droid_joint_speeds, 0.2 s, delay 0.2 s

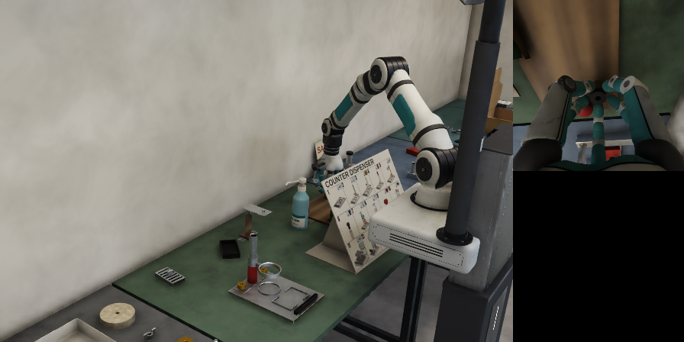R joints 30 49 88 0 43 30, 580 -297 50, 0 0 -100, 51 -86 0, 30, tips 0 -23 147, 22 -7 147, 14 19 147, -13 18 147, -23 -7 146. Torso joints 716. Base. Camera -439 1542 943, 55 -75 -37, -79 -61 3

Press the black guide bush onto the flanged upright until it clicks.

[0.00, 0.00, 0.00, 0.00, 0.00, 0.00, 0.96, 0.000, 0.001, -0.002, -0.013, 0.006, 0.000, -0.008, -0.011, 0.000, 0.000, -0.002, 0.001, 0.011, 0.003, 0.000, 0.000, 0.000, 0.000, 0.00]
